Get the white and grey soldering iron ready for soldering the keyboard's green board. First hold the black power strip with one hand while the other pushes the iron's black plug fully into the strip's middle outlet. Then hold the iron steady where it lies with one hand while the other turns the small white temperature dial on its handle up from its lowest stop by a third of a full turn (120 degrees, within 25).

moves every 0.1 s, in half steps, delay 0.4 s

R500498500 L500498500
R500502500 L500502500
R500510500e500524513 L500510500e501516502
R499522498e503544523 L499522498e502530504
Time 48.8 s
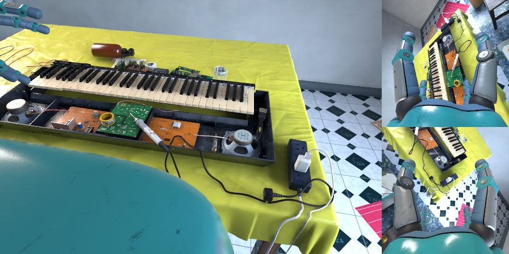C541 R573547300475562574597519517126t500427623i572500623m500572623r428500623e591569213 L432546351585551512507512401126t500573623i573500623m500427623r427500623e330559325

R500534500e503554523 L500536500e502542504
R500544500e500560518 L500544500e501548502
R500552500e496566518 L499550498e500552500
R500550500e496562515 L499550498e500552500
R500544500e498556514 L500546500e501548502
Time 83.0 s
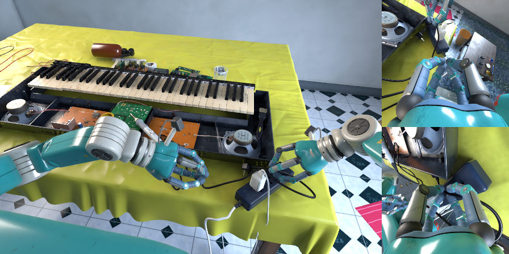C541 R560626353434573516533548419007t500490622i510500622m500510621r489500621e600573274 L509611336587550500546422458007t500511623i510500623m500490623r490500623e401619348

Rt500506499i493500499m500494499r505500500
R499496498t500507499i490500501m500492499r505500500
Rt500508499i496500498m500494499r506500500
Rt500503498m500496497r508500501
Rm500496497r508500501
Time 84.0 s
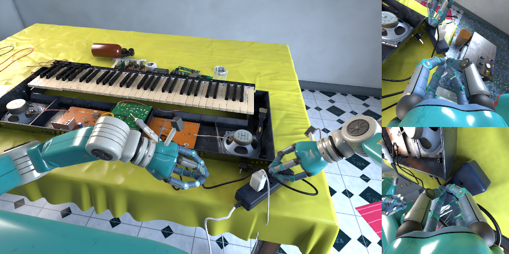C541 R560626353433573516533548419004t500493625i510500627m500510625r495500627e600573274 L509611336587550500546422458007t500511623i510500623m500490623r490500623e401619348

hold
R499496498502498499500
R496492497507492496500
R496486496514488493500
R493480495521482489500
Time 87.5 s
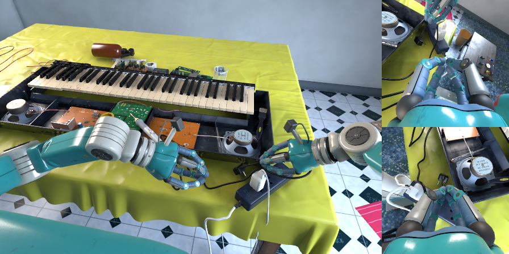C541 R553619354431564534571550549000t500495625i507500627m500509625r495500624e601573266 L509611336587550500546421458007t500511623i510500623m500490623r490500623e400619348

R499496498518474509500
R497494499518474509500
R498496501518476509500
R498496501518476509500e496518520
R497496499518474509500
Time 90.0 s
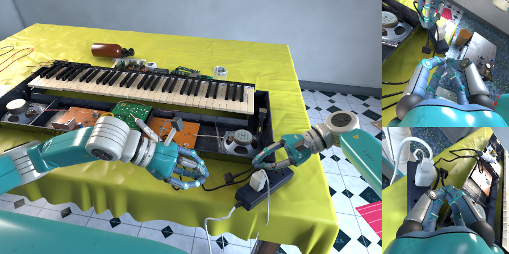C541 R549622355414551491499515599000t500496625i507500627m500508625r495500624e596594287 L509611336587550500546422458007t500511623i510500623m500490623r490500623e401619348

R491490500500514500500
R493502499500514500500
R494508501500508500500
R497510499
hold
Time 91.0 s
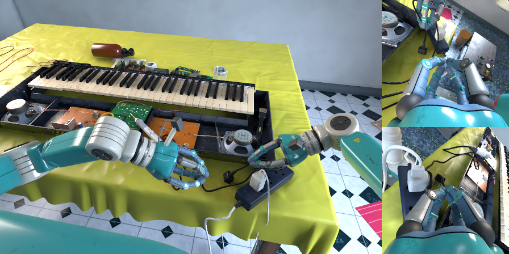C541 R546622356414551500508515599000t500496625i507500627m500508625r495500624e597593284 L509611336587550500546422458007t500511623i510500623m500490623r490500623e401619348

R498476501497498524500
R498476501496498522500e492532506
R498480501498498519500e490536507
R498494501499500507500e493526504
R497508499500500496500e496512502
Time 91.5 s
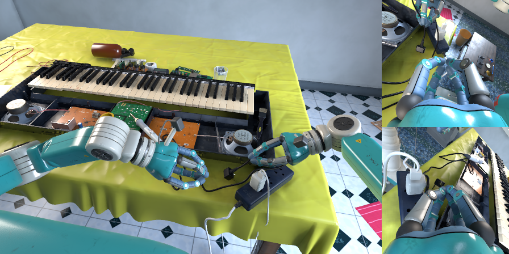C541 R546617356407536497504519598000t500496625i507500627m500508625r495500624e596596285 L509611336587550500546422458007t500511623i510500623m500490623r490500623e401619348

R495516498500500487500
R496516497501500484500
R501512497502500481500
R505512497501500479500
R507510496500500482500
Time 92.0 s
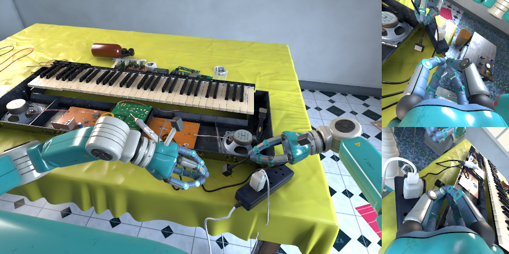C541 R545618357406535497504520598000t500496625i507500627m500508625r495500624e595601286 L509611336587550500546422458007t500511623i510500623m500490623r490500623e401619348

R505506497502498486500
R503502496502500490500
hold
R499498498500500500500
hold
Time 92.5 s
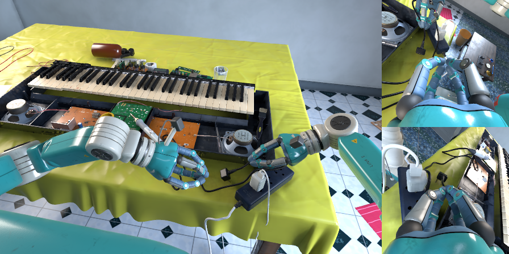C541 R547622356414551497507518598000t500496625i507500627m500508625r495500624e595598286 L509611336587550500546422458007t500511623i510500623m500490623r490500623e401619348

hold
hold
Rt500519488i471500481m500474482r523500483
Rt500509493i483500488m500484489r513500490
Rt500495497i500500495m500500496r497500497
Rt500488499i509500497m500508498r489500499
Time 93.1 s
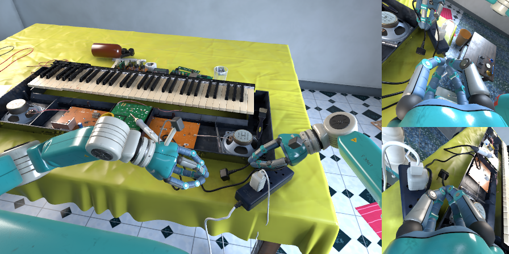C541 R547622356414551497507518598000t500496625i507500627m500508625r495500624e596598286 L509611336587550500546422458007t500511623i510500623m500490623r490500623e401619348

Rt500487499i510500497m500509499
Rt500491500i510500498m500509500
Rt500495500i506500499
Rt500497500i502500500m500502500
Ri501500500r501500499
Rt500505498i492500497m500492497r509500496
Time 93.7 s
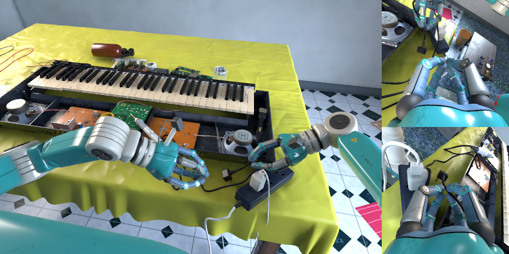C541 R547622356414551497507518598019t500483623i516500623m500516623r485500623e596598286 L509611336587550500546422458007t500511623i510500623m500490623r490500623e401619348

R502498499497502499500t500512495i484500492m500484492r517500491
R504498498491504500500t500516493i479500489m500479488r521500488
R508496498484508499500t500511495i485500492m500485491r515500491
R511494499479512497500t500501499i495500497m500495497r502500498
R513492500475516499500t500491504i506500503m500505503r491500504
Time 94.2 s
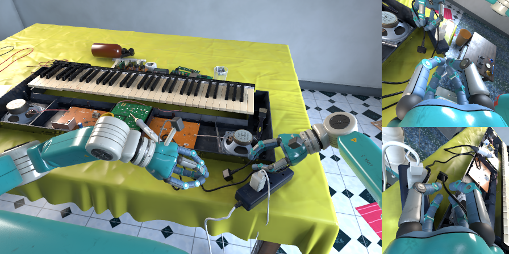C541 R547622356414551497507518598018t500484622i515500621m500515622r488500621e596598286 L509611336587550500546422458007t500511623i510500623m500490623r490500623e401619348

R515492499473516500500t500488505i510500505m500510505r485500506
R517492498472516498500i511500505m500511505r484500506
R520490499474516497500i508500503m500509503r490500503
R520490499477514498500i503500501m500504501r496500501
R518490500482510500500t500499500m500501500
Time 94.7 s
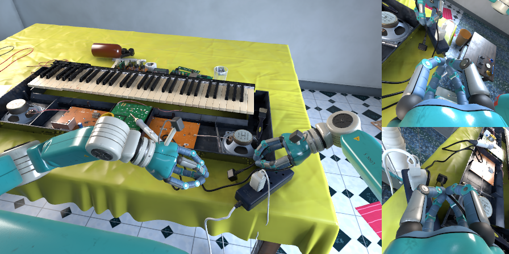C541 R550622357414551497519538591014t500486622i513500621m500513621r489500620e596596286 L509611336587550500546422458007t500511623i510500623m500490623r490500623e401619348

R518488500487508500500
R515488499488506499500
R511490499493504499500
R504494498497502499500
R501498497
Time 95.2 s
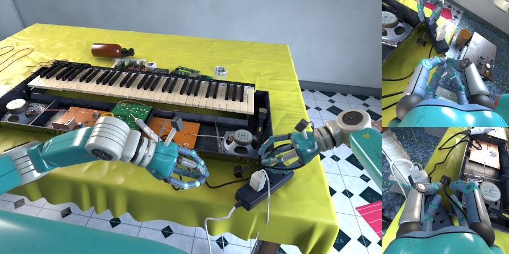C541 R555619357414551497529555578027t500480623i520500624m500520624r480500623e596594286 L509611336587550500546421458007t500511623i510500623m500490623r490500623e401619348

hold
hold
R495484498
R488472499
R479470499499498503500
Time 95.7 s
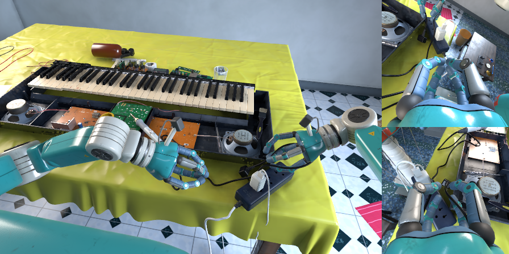C541 R556619357414551497531557576027t500480623i520500624m500520624r480500623e596593286 L509611336587550500546422458007t500511623i510500623m500490623r490500623e401619348

R470476497500496504500
R462484499499494507500
R457492499500494509500m500499500
R455498500500492509500
R459502498499492507500e492508515
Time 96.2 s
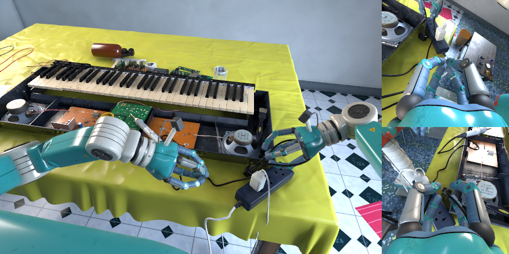C541 R553614357414550496530558576027t500480623i520500624m500520624r480500623e596592287 L509611336587550500546422458007t500511623i510500623m500490623r490500623e401619348

R466510499501494502500
R477520498502498495500
R487526497501498488500
R494522496501498488500
R499512498501500493500
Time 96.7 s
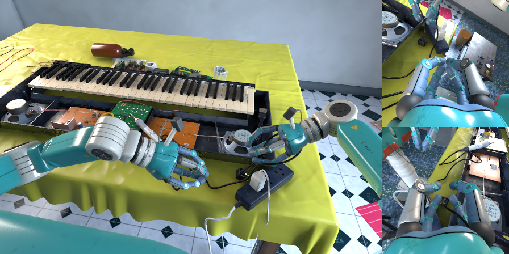C541 R542614357411544489521560577026t500480623i520500624m500520624r480500623e594594291 L509611336587550500546421458007t500511623i510500623m500490623r490500623e401619348

R501504497
hold
R499496498
R501496497502502499500
R503498496501506493500
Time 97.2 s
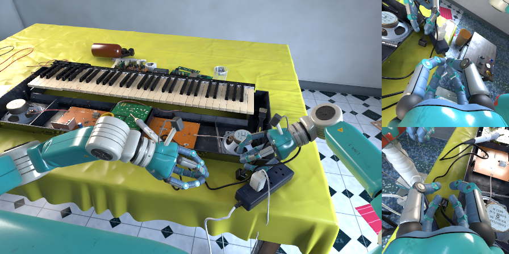C541 R540620357415551489524558578026t500480623i520500624m500520624r480500623e594595291 L509611336587550500546422458007t500511623i510500623m500490623r490500623e401619348

R505500497498510487500
R508502498497512481500
R511502495498514479500
R512502494498516479500m500501500
R512504494496516479500
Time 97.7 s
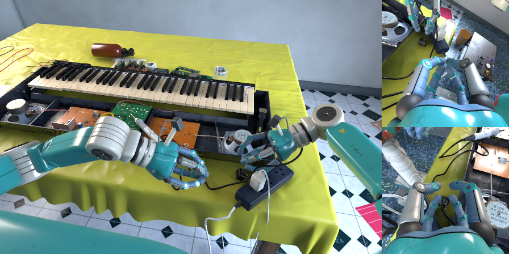C541 R540620356418556493532556576026t500480623i520500624m500519623r480500623e595593289 L509611336587550500546421458007t500511623i510500623m500490623r490500623e401619348

R512504496495516478500
R510504497497516477500m500504501
R510504497498516479500m500505501
R511504495497516481500m500506501
R510502497498514483500
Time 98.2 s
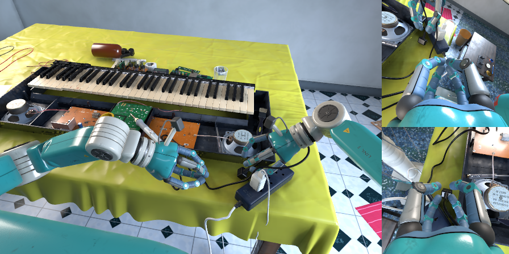C541 R544622356429571502552550569023t500480623i520500624m500516622r480500623e597587285 L509611336587550500546421458007t500511623i510500623m500490623r490500623e401619348

R508500498499510485500m500507502
Rm500507502
R502498499499502498500m500507502
R500498500m500507502
Rm500508502
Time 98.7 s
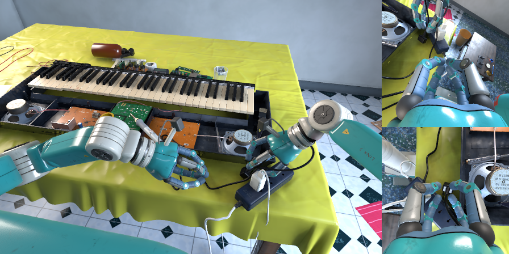C541 R546623355444582509569541560024t500480623i520500624m500517622r480500623e598582282 L509611336587550500546421458007t500511623i510500623m500490623r490500623e401619348

hold
Rm500508502
R502498499t500505500i495500500m500499501r505500500
R504500496m500497501
R504500494t500505500i494500500m500496501r506500500
Rt500505500i494500500m500495500r506500500
Rt500505500i494500500m500494500r506500500
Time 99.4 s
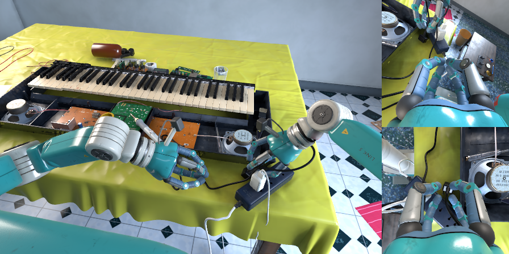C541 R547623355445583510570540559025t500480623i520500624m500519623r480500623e598582281 L509611336587550500546422458007t500511623i510500623m500490623r490500623e401619348

Rt500505500i494500500m500494500r506500500
Rt500505499i493500499m500494499r506500499
Rt500505500i493500499m500493499r507500499
Rt500505500i493500499m500492499r507500499
Rt500505500i493500502r508500500
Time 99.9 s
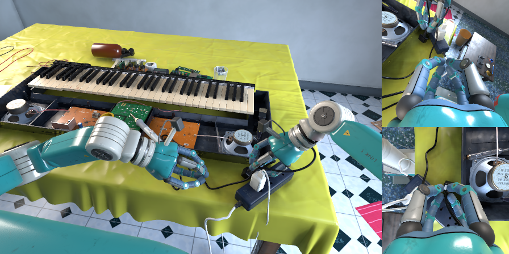C541 R547624354445583509570540559010t500489623i511500624m500513624r489500624e599582281 L509611336587550500546422458007t500511623i510500623m500490623r490500623e401619348

Rt500506499i492500501m500490500r510500500
Rt500508498i491500498m500495497r511500499
Rt500506498i492500497m500491496r509500497
Rt500510495i484500493m500483492r517500493
Rt500515491i476500488m500474488r524500488
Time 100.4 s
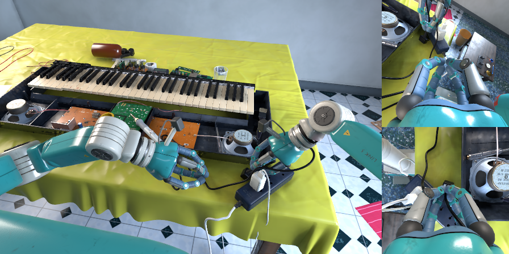C541 R547624354444583509570540559005t500493625i507500628m500511627r491500627e599581281 L509611336587550500546422458007t500511623i510500623m500490623r490500623e401619348

Rt500519488i470500482m500469482r531500482
Rm500469481
hold
hold
hold
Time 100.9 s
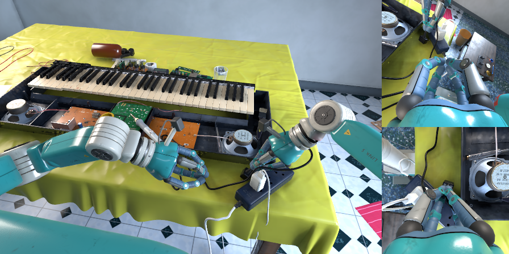C541 R547623354444583510570540559003t500494625i505500627m500510628r493500628e599581281 L509611336587550500546422458007t500511623i510500623m500490623r490500623e401619348

hold
hold
hold
hold
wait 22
R498488496
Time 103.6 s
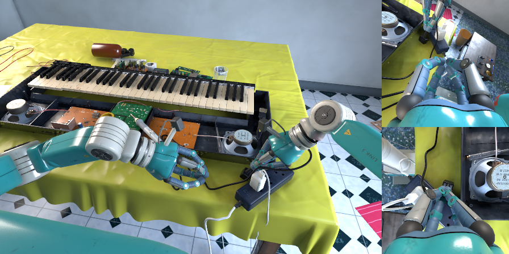C541 R547623354444583510570540559003t500494625i504500627m500510628r494500628e599581281 L509611336587550500546422458007t500511623i510500623m500490623r490500623e401619348

R496474496500498500500
R483472497500494500500
R471480497500490500500
R463488498500486500500
R461492497500484500500e490500525
R459496498500482500500
R460496500500482500500
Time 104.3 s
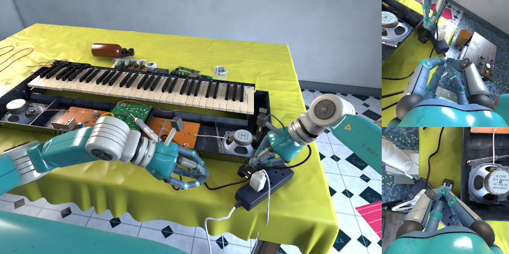C541 R543619354444583506567541563003t500494625i504500627m500510628r494500628e598580282 L509611336587550500546422458007t500511623i510500623m500490623r490500623e401619348

R460496500500484500500
R462496499500486500500
R470506499500488500500
R481514498500492500500
R492518497
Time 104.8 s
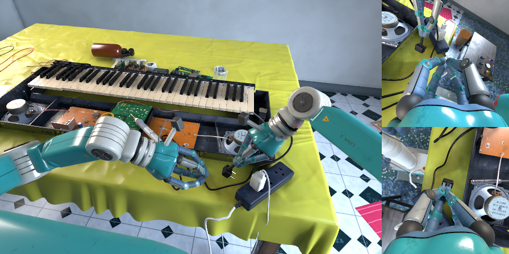C541 R532618354444583497556541572003t500494625i504500627m500510628r494500628e594582291 L509611336587550500546422458007t500511623i510500623m500490623r490500623e401619348

R496516497
R499508498
hold
hold
hold
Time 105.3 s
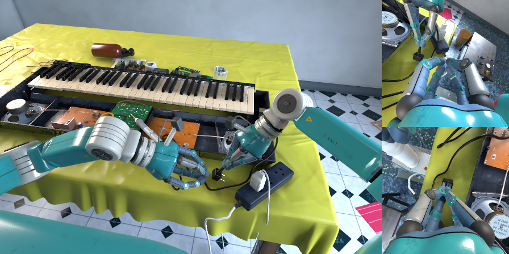C541 R528622354444583494552541575003t500494625i503500627m500510628r494500628e593585294 L509611336587550500546422458007t500511623i510500623m500490623r490500623e401619348

hold
hold
hold
hold
hold
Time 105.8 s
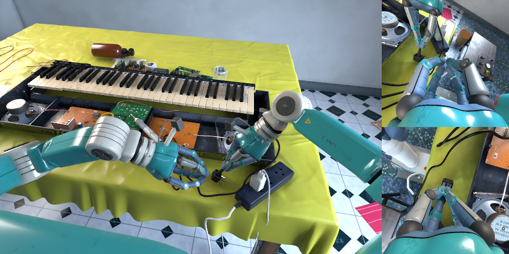C541 R528623354444583494552541575003t500494625i503500627m500510628r494500628e593585294 L509611336587550500546421458007t500511623i510500623m500490623r490500623e401619348

hold
hold
hold
hold
hold
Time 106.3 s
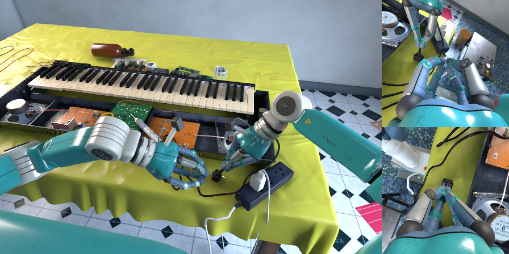C541 R528623354444583494552541575003t500494625i503500627m500510628r494500628e593585294 L509611336587550500546422458007t500511623i510500623m500490623r490500623e401619348

hold
hold
hold
hold
Rt500517489i474500484m500470482r529500483
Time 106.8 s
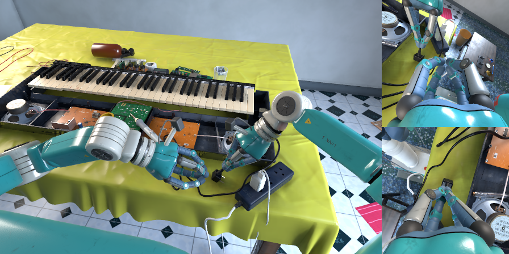C541 R528623354444583494552541575003t500494625i503500627m500510628r494500628e593585294 L509611336587550500546422458007t500511623i510500623m500490623r490500623e401619348

Rt500508493i486500492m500482489r516500490
Rt500493497i507500498m500501494r496500496
Rt500485498i518500497m500511495r483500497
Ri522500495m500512495r483500494
Ri521500496m500512497r483500495
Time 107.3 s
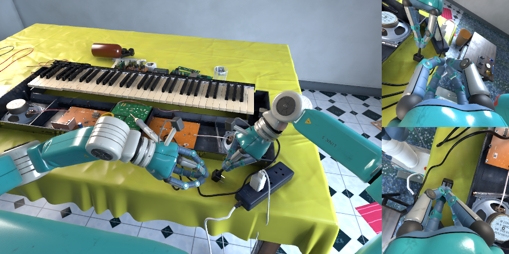C541 R528623354444583494552541575005t500492625i503500626m500510627r493500628e593585294 L509611336587550500546422458007t500511623i510500623m500490623r490500623e401619348

Ri510500499r493500498
Ri503500501m500502501r498500501
Ri499500501
Rm500498501
R501498497501500497500
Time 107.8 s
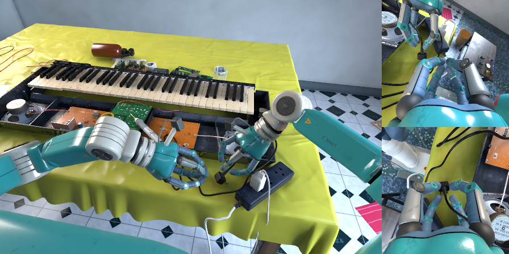C541 R528623354444583494552541575031t500478623i523500622m500523622r477500621e593585294 L509611336587550500546421458007t500511623i510500623m500490623r490500623e401619348

R501496497503500487500r501500500
R499494498503502479500
R499494498501504470500
R499496498501504466500t500493500i506500500m500506500r494500500
R499496498503504465500i507500500m500507500r493500500
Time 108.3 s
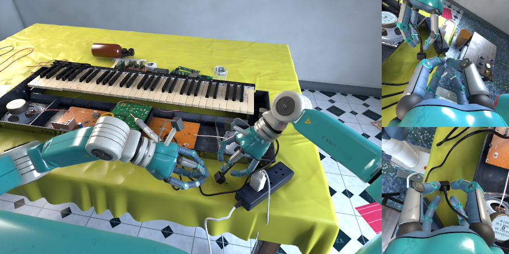C541 R529623354449586495555537575031t500478623i522500623m500522623r478500623e593584294 L509611336587550500546422458007t500511623i510500623m500490623r490500623e401619348

R499496498503504465500t500494500m500507500
R500496500501504466500r496500500
R500494500502504468500
R501490497503504470500
R501486497503504474500
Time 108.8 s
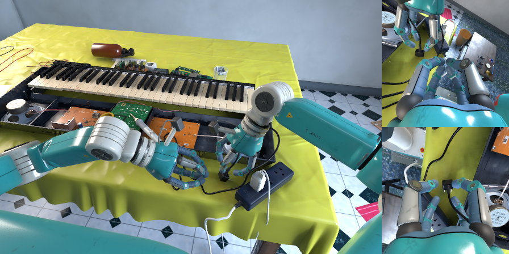C541 R529623354475597498566519573043t500472623i528500623m500528623r473500623e589578300 L509611336587550500546422458007t500511623i510500623m500490623r490500623e401619348

R501478497502502486500
R502474499500500496500
R502472499m500499500
R502472499
R503472496
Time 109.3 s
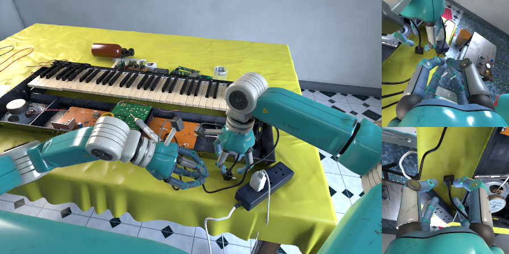C541 R530620354499600500571501570046t500471623i529500623m500530623r471500623e584573306 L509611336587550500546421458007t500511623i510500623m500490623r490500623e401619348

R501474497e499484498
R502476499e496484500
R502482499
hold
R499494498
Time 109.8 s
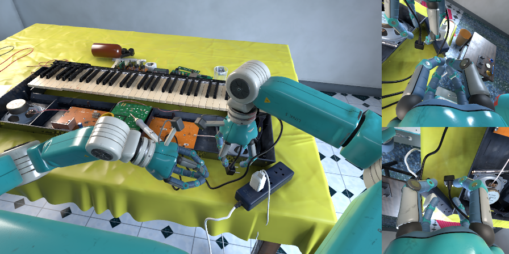C541 R531613354499600499571501570045t500471623i529500623m500529623r471500623e583570306 L509611336587550500546421458007t500511623i510500623m500490623r490500623e400619348

hold
R499496498
hold
hold
R499498498 L496496497
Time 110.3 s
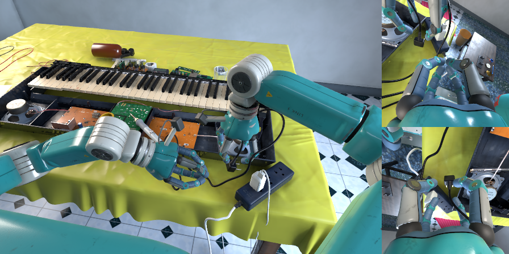C541 R531611354499600499571501570045t500471623i529500623m500529623r471500623e583569306 L509611336587550500546421458007t500511623i510500623m500490623r490500623e400619348

R491502496t500501500i499500500m500498500r502500500 L487496497
R485506492t500506499i492500498m500492498r508500498 L474496497
R479508490t500501500i499500500m500499500r501500500 L462494497
R476512492t500506499i492500498m500492498r508500498 L460492496
R476514492t500501501i500500501m500500501r500500501 L462494495
